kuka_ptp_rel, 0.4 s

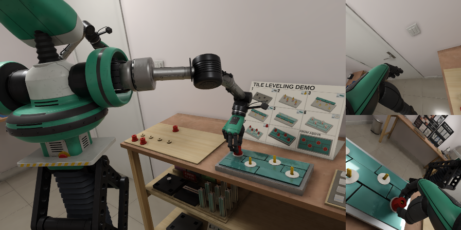R joints 79 84 -113 67 -70 95 8, 224 -598 912, 0 -1 -100, -86 51 0, 19, tips 14 30 124, 24 65 125, 6 62 125, -10 41 57, -22 41 52. L joints 85 19 -49 87 47 -107 47, 548 61 1294, 0 0 -100, -100 0 0, 96, tips 15 12 123, 21 -106 124, 4 -106 125, -13 -107 122, -28 -104 102. Torso joints 374. Base. Camera -705 -555 1412, 92 21 -33, 18 -97 -13

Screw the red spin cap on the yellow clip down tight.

R: PTP_REL {A1 -4.61, A2 2.61, A3 1.76, A4 -5.50, A5 18.34, A6 -4.95, A7 18.33}
R: GRIP(5.4)
R: SET_thumb({thumb_x -4.6, thumb_y -19.4, thumb_z 6.3})
R: SET_index({index_x 0.3, index_y 9.7, index_z 3.1})
R: SET_middle({middle_x -0.6, middle_y 8.0, middle_z 3.0})
R: SET_ring({ring_x 0.1, ring_y 0.0, ring_z 1.2})
L: PTP_REL {A1 -0.02, A2 0.02, A3 0.00, A4 -0.16, A5 0.00, A6 0.12, A7 -0.11}
